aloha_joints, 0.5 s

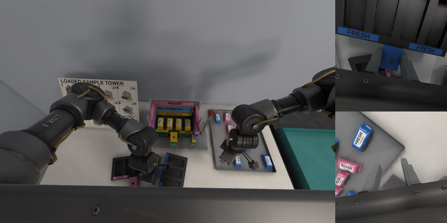R joints 80 35 -127 129 -63 -30 132, 315 -269 108, -2 -5 -100, -74 67 -2, 42. L joints 66 7 -119 122 -63 -39 96, 243 51 72, -4 -18 -98, -98 22 0, 36. Torso joints 937. Base. Head 1 56. Camera 122 0 771, 56 1 -83, 2 -100 0
[1.144, 0.126, -2.080, 2.131, -1.093, -0.689, 1.669, 0.32, 1.401, 0.605, -2.209, 2.248, -1.103, -0.532, 2.310, 0.38, 0.937, 0.000, 0.000, 0.000, 0.017, 0.976]

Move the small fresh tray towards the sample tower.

[1.030, -0.122, -1.992, 1.721, -1.022, -0.614, 1.620, 0.18, 1.268, 0.922, -2.163, 2.056, -0.879, -0.518, 2.485, 0.38, 0.937, 0.000, 0.000, 0.000, 0.016, 0.976]
